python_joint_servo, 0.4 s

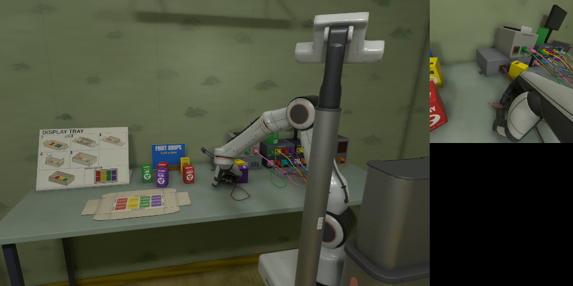R joints -32 14 116 -78 46 126, 647 220 819, 35 24 -91, 66 -75 6, 2, tips 25 49 154, 25 83 157, 9 62 105, -14 57 94, -30 55 85. Torso joints 344. Base. Camera -556 524 1391, 94 -22 -27, -22 -97 1
arm.servo_j([-0.555, 0.241, 2.016, -1.363, 0.797, 2.201])
arm.gripper.move(0.002)
arm.move_thumb(0.025, 0.049, 0.154)
arm.move_index(0.025, 0.083, 0.157)
arm.move_middle(0.009, 0.062, 0.105)
arm.move_ring(-0.014, 0.057, 0.094)
arm.move_little(-0.030, 0.055, 0.085)
torso.move(0.344)
base.move(0.000, 0.000, 0.000)

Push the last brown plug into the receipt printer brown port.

arm.servo_j([-0.554, 0.247, 2.017, -1.369, 0.795, 2.208])
arm.gripper.move(0.000)
arm.move_thumb(0.028, 0.072, 0.143)
arm.move_index(0.031, 0.059, 0.142)
arm.move_middle(0.009, 0.061, 0.097)
arm.move_ring(-0.014, 0.057, 0.087)
arm.move_little(-0.029, 0.057, 0.078)
